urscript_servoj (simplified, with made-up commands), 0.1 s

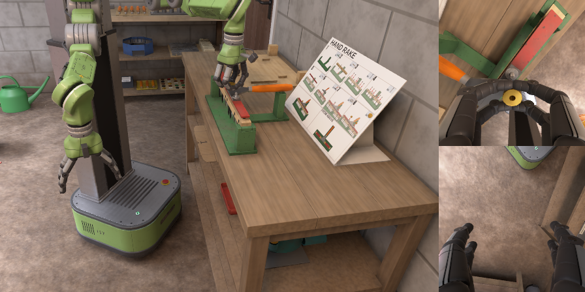R joints 55 -25 82 31 146 107 43, 308 -521 786, 0 0 -100, 67 74 0, 126, tips 18 -74 147, 18 74 147, -18 74 147, -18 -74 147. L joints -33 31 60 8 42 -121 144, 555 -106 946, 0 0 -100, -34 -94 0, 0, tips 19 7 130, 18 -5 130, -18 -5 130, -18 5 130. Torso joints 711. Base. Camera 916 -1105 1399, -31 79 -54, 92 39 4
right: servoj([0.9603, -0.4335, 1.4319, 0.5413, 2.5488, 1.8680, 0.7470])
right: rq_move(0)
right: set_thumb([0.018, -0.074, 0.147])
right: set_index([0.018, 0.074, 0.147])
right: set_middle([-0.018, 0.074, 0.147])
right: set_ring([-0.018, -0.074, 0.147])
left: servoj([-0.5678, 0.5409, 1.0413, 0.1318, 0.7287, -2.1197, 2.5178])
left: rq_move(255)
left: set_thumb([0.019, 0.007, 0.130])
left: set_index([0.018, -0.005, 0.130])
left: set_middle([-0.018, -0.005, 0.130])
left: set_ring([-0.018, 0.005, 0.130])
set_torso([0.711])
set_base([0.000, 0.000, 0.0000])

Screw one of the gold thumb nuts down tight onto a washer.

right: servoj([0.9600, -0.4317, 1.4306, 0.5404, 2.5488, 1.8678, 0.7475])
left: servoj([-0.5627, 0.6147, 0.9544, 0.1267, 0.7129, -2.0921, 2.4968])
left: set_thumb([0.019, 0.002, 0.127])
left: set_index([0.018, 0.004, 0.125])
left: set_middle([-0.018, 0.004, 0.124])
left: set_ring([-0.018, -0.005, 0.124])
set_base([0.000, 0.000, 0.0001])
